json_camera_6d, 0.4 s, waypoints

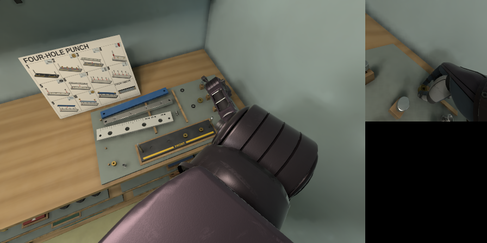R 196 -134 869, -9 36 93, 87 -43 25, 6, tips 13 26 104, 13 53 105, 6 37 56, -8 34 50, -17 33 45. Base. Head -48 60. Camera 719, 0 -50 -87
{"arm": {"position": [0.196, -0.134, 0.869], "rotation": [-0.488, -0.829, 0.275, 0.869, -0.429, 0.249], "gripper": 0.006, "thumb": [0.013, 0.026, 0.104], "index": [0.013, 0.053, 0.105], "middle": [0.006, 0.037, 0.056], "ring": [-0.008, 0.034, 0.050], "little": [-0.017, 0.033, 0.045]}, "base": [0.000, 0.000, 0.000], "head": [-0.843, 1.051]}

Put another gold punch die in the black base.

{"arm": {"position": [0.196, -0.135, 0.867], "rotation": [-0.488, -0.829, 0.275, 0.869, -0.429, 0.248], "gripper": 0.000, "thumb": [0.014, 0.040, 0.100], "index": [0.015, 0.039, 0.101], "middle": [0.006, 0.037, 0.053], "ring": [-0.009, 0.034, 0.049], "little": [-0.017, 0.034, 0.044]}, "base": [0.000, 0.000, 0.001], "head": [-0.841, 1.050]}
